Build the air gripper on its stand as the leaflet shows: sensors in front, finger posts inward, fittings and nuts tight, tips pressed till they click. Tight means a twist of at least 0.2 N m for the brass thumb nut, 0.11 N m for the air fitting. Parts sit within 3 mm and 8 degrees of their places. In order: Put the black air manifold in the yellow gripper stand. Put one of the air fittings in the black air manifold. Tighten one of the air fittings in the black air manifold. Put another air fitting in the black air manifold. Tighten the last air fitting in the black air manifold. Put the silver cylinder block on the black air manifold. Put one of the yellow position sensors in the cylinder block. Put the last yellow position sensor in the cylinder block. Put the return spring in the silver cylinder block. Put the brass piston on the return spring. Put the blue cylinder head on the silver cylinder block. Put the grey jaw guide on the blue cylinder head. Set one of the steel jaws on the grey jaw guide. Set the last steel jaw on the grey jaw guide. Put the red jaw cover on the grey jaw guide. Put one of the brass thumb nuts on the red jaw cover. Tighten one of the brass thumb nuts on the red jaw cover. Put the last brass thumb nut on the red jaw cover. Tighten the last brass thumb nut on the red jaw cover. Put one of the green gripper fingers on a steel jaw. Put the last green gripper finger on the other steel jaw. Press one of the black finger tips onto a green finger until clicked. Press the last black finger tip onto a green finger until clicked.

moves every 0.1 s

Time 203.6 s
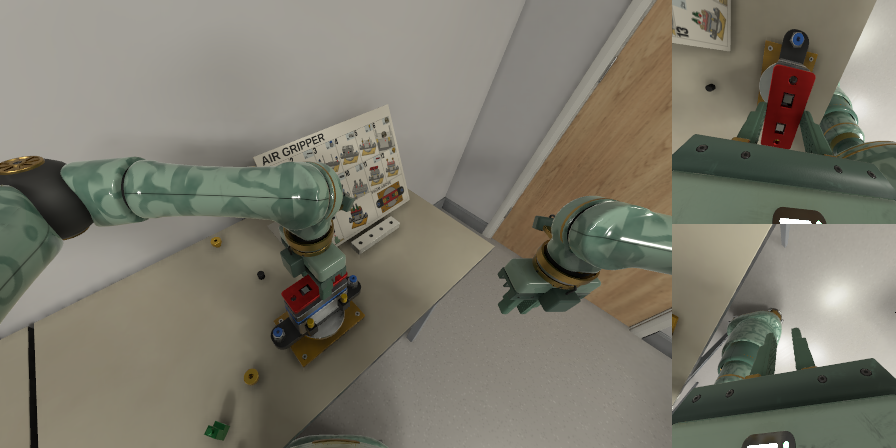C548 R581617302500600501600500500022e634544256 L491609310501600500562499422047e418552304 E500548

L500503500
L500502499
hold
hold
hold
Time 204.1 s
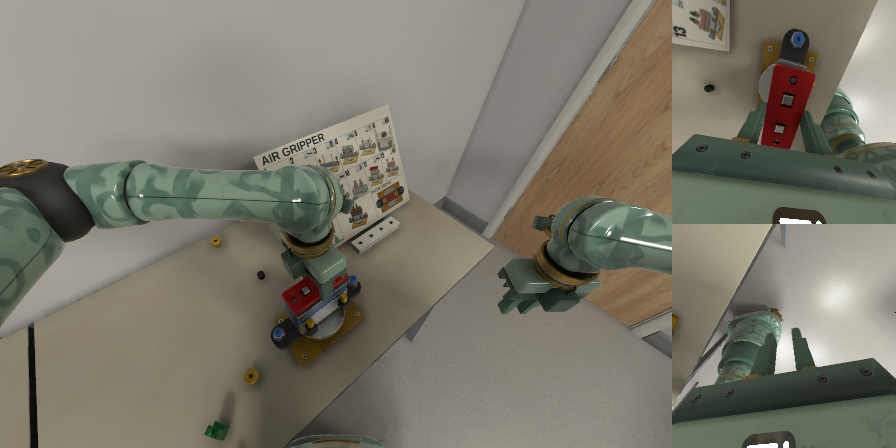C548 R581617302500600501600500500022e634544256 L491611310501600500562499422047e418553304 E500548

L499503500
L499506500
L500506500
L500505500
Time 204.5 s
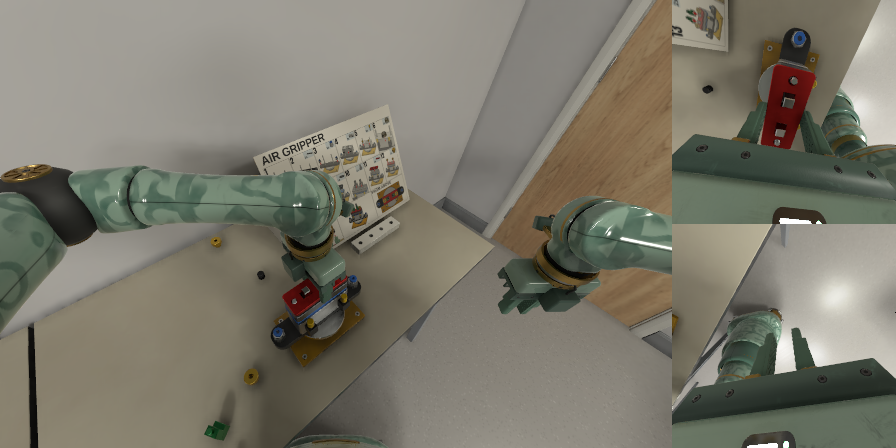C548 R581617302500600501600500500022e634544256 L491613310501600500562499422047e418554304 E500548

L500504500
L500504500
hold
hold
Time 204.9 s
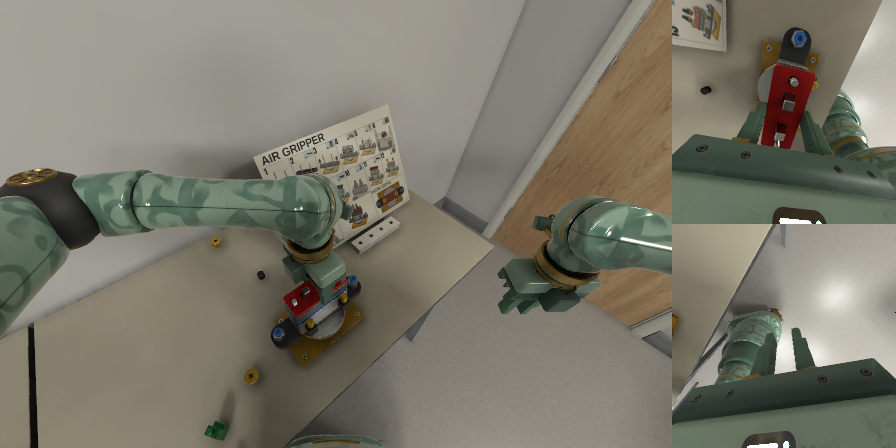C548 R581617302500600501600500500022e634544256 L491614310501600500562499422047e419556304 E500548

hold
L499500500500499500514
L499500500500499500512
L500500500500500500500
hold
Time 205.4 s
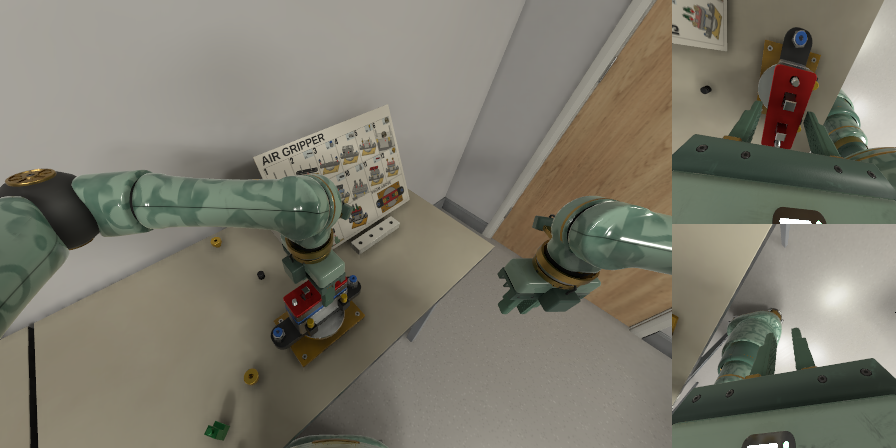C548 R581617302500600501600500500022e634544256 L491614310501600500563499422059e418556304 E500548

L500495499
L500488499
L499478500500499500500
L497470501500497500500
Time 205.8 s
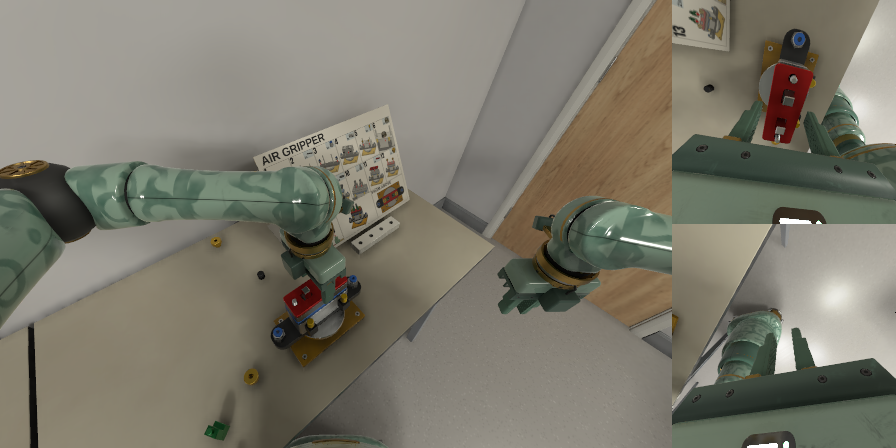C548 R581617302500600501600500500022e634544256 L491611310501600500563499422059e418552304 E500548

L491470505500489500500
L484479511500477500500
L478491515500466500483
L476501517500458500500
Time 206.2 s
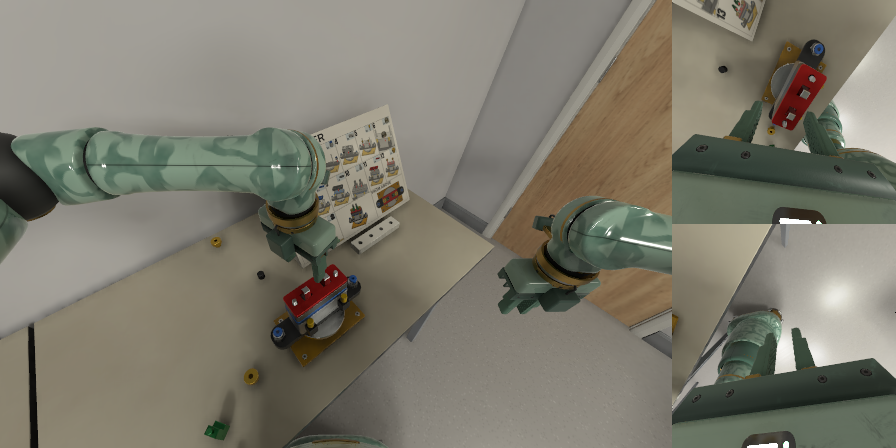C548 R581617302500600501600500500022e634544257 L486601313501600501579499439058e413543304 E500548

L475506518499453500500
L476509517500451500500
L476511516500451501500
L476511516500452501500
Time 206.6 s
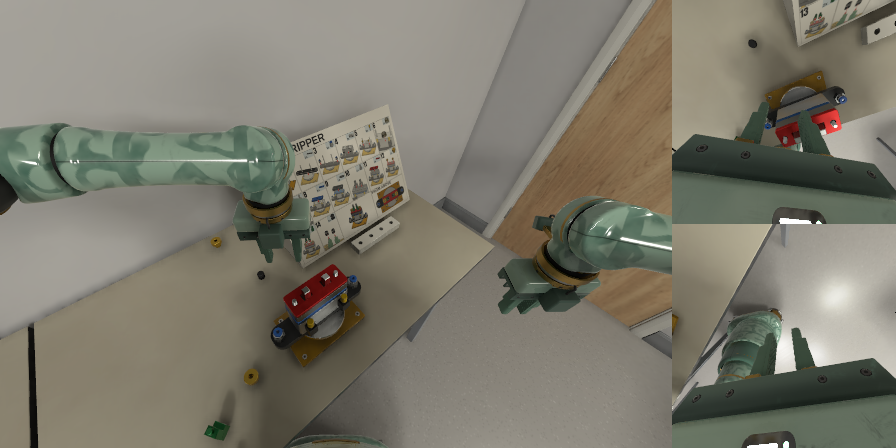C548 R581617302500600501600500500022e634544257 L475605321501600500599499513042e406541301 E500548

L477511516500452500500
L477511516500452500500
L477511516500452500500
L477511516500452500500
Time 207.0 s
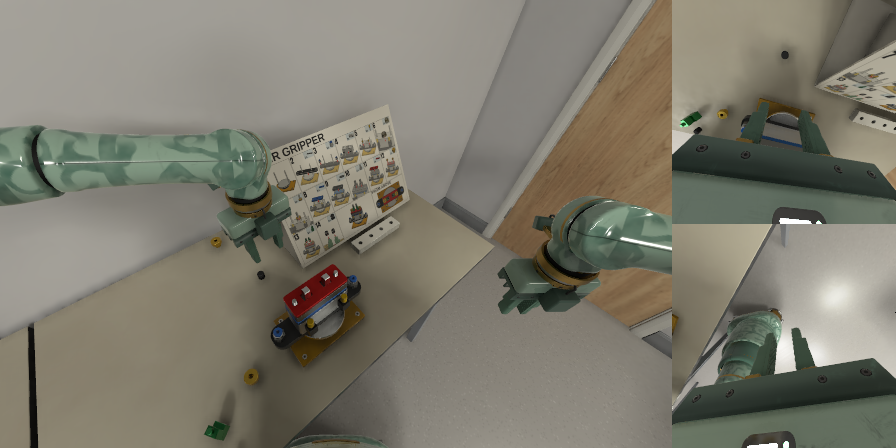C548 R581617302500600501600500500022e634544256 L465610329500600500567500574042e401540298 E500548

L477511516501451500500
L477511516501451500500
L476511516500451500500
L476510516500451500500
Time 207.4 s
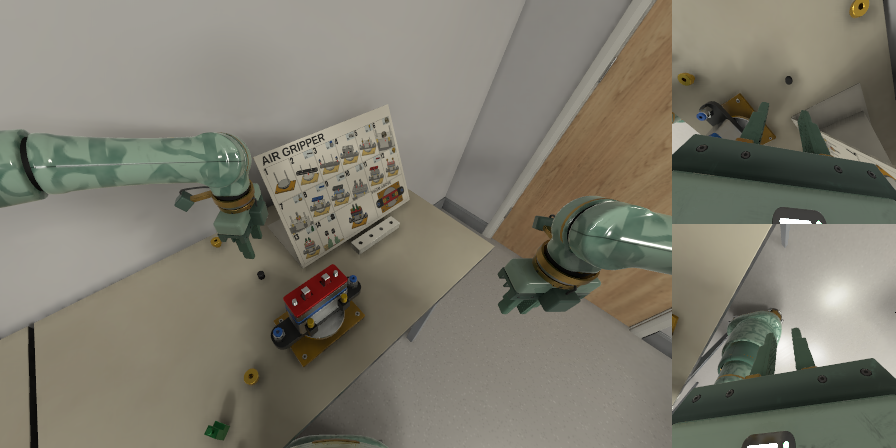C548 R581616302500600501600500500022e634544257 L455615336500600500500500600042e398540296 E500548

L476510516500452500500
L476510517500452500500
L475510517500452500500
L475510517500452500500e500498500
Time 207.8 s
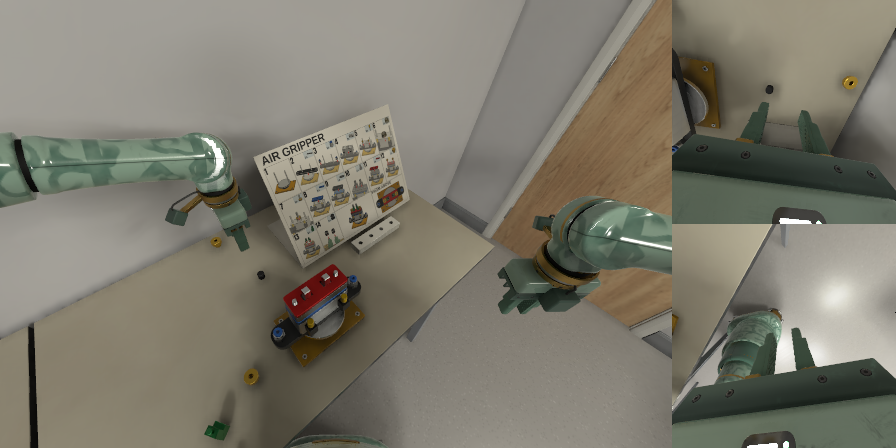C548 R581617302500600501600500500022e634544256 L445619343500600499435501576042e396540295 E500548

L475510518501452500500
L474509518501452500500
L473510518500452500500
L472511519500451500500
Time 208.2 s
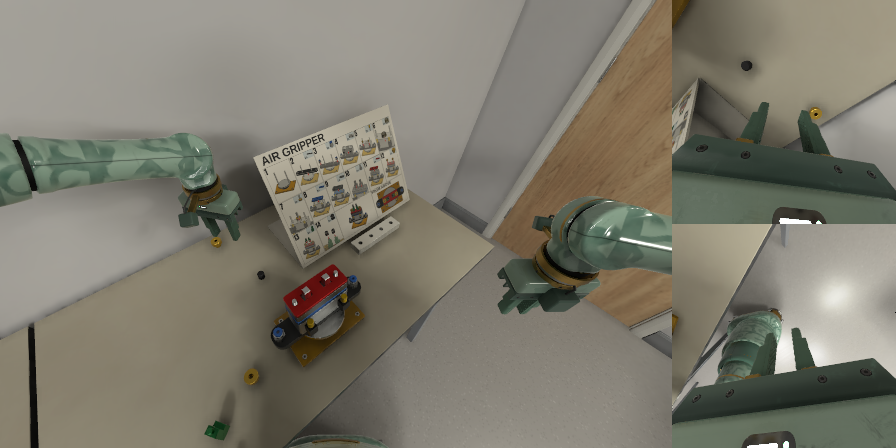C548 R581617302500600501600500500022e634544257 L434624351501600499401501515042e397541296 E500548

L471513521500451501500
L470513522501453501500
L472517520501460500500e511511506
L477521516501472500500
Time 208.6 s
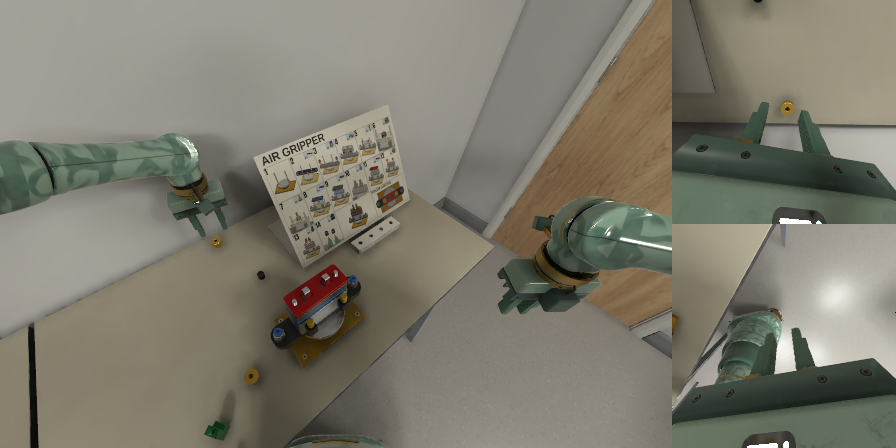C548 R581617302500600501600500500022e634544257 L422630360501600499414500450042e400545298 E500548

L484521511501484501500
L493517505501494501500
L499511501
hold
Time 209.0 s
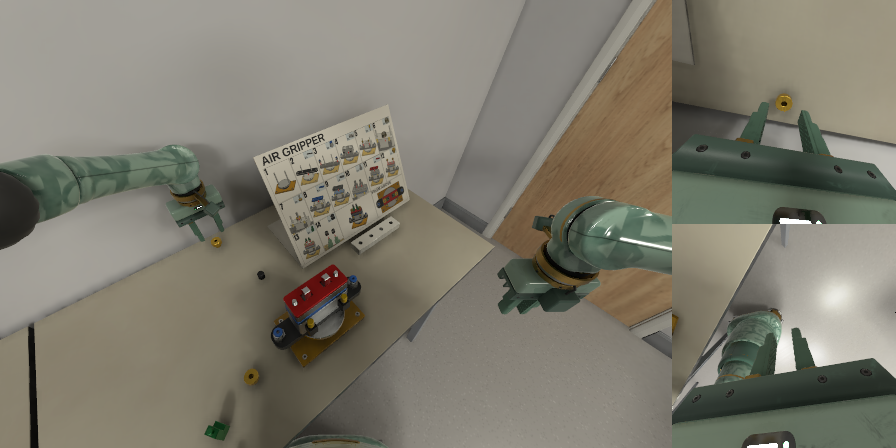C548 R581617302500600501600500500022e634544257 L418637363500600500422500437042e404551299 E500548

hold
L500499500500500500500
hold
hold
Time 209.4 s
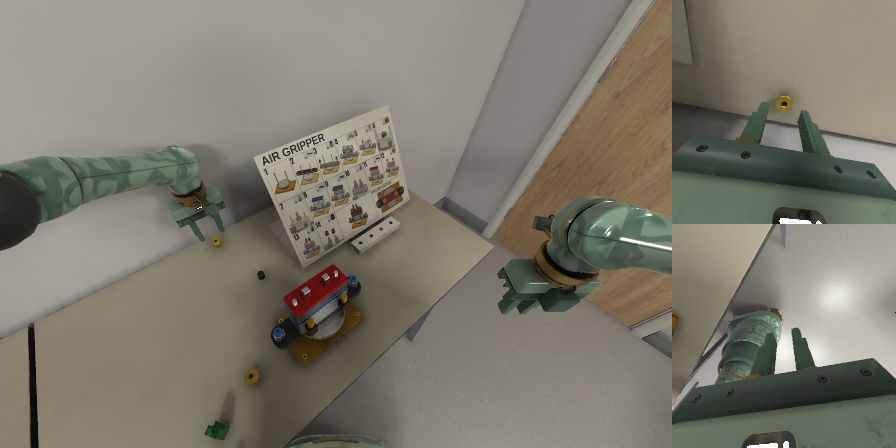C548 R581617302500600501600500500022e634544257 L418637363500600500422500437042e405551299 E500548

L500505499
L500510499
L500514499
L500515500
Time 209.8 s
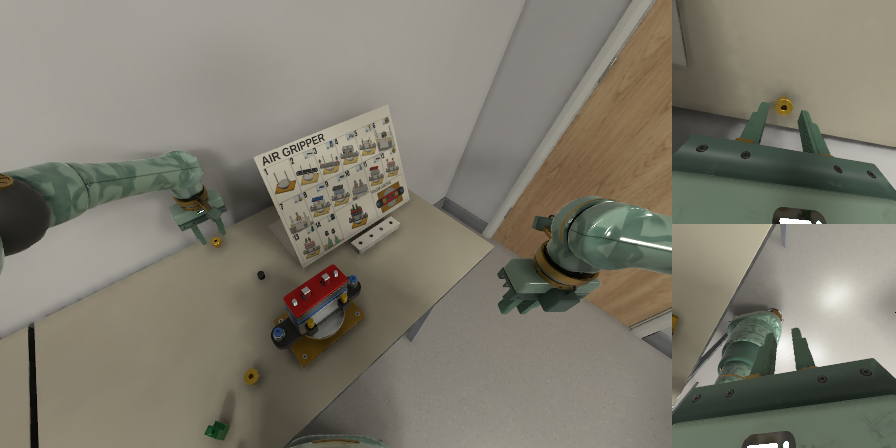C548 R581617302500600501600500500022e634544257 L418640363500600500422500438042e406554299 E500548

L500512499
L500507499
L500503500
L500501500
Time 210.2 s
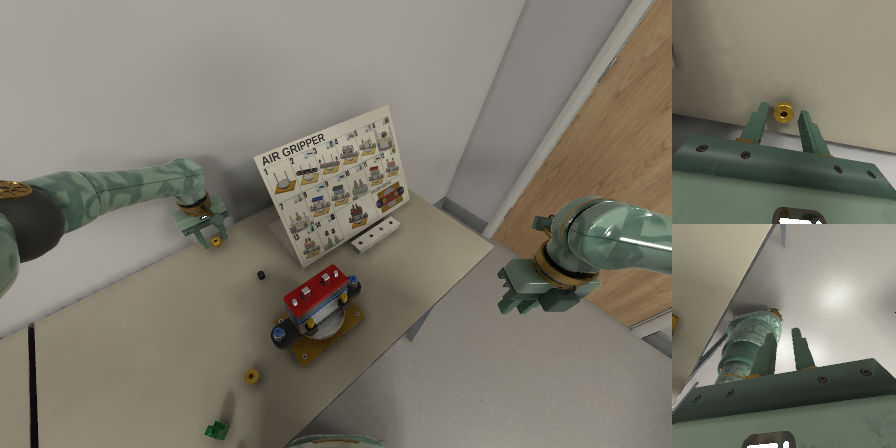C548 R581617302500600501600500500022e634544257 L418645363500600500422500438042e407556300 E500548

hold
L500500499500500500460
L500499500500500500460
L500499500500500500469
